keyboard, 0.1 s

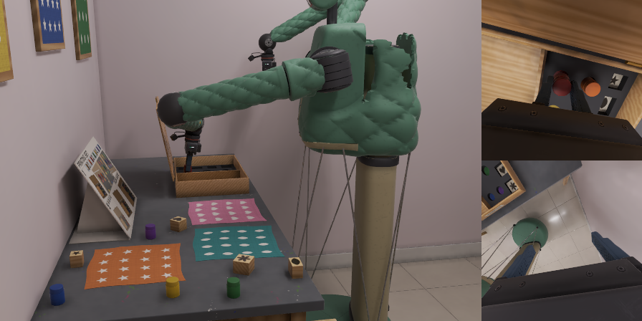R 132 242 2514, 0 100 0, 9 0 100, 110. L -245 571 2152, -17 98 -2, -16 0 99, 32. Base. Camera 635, 0 24 97, 100 1 0

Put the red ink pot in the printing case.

L> f3 x9
